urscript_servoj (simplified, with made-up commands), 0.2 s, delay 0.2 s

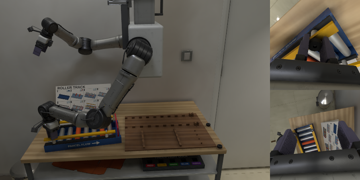R joints 77 18 -52 90 48 -107 52, 636 -90 540, 50 0 -87, 0 -100 0, 94. L joints 31 15 -34 75 28 -94 73, 549 175 101, 0 0 -100, 72 -70 0, 27. Torso joints 520. Base. Camera 95 1270 810, -2 -93 -37, -100 4 -3
right: servoj([1.3494, 0.3079, -0.9041, 1.5698, 0.8308, -1.8684, 0.9036])
right: rq_move(0)
left: servoj([0.5402, 0.2546, -0.5961, 1.3053, 0.4872, -1.6482, 1.2793])
left: rq_move(183)
set_torso([0.520])
set_base([0.000, 0.000, 0.0000])

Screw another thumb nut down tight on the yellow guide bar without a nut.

right: servoj([1.3475, 0.3089, -0.9041, 1.5734, 0.8314, -1.8699, 0.9055])
left: servoj([0.6205, 0.3543, -0.8065, 1.3152, 0.6611, -1.5697, 0.5251])
left: rq_move(192)
set_base([0.000, 0.000, 0.0001])
